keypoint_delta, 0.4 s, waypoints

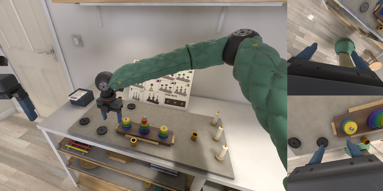R -155 471 498, 0 100 0, 95 0 -30, 72. L -373 259 283, 0 100 0, 100 0 4, 110. Camera 585, 0 55 83, 100 0 0

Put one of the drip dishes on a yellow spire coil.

R436546504498499501498500501 L499500500500500500500500500
